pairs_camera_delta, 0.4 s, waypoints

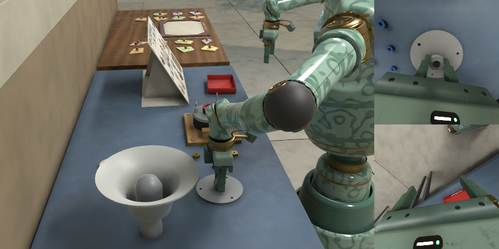R 352 -295 1698, 2 88 47, -36 45 -82, 110. L 91 162 1093, 2 88 48, 8 48 -88, 33. Base. Camera 688, -1 -88 -47

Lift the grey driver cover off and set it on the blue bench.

R: position x=+0 y=+0 z=+0 | L: position x=+0 y=+1 z=+1 grip=-32 | base forward=+0 left=+0 turn_left=+0.0
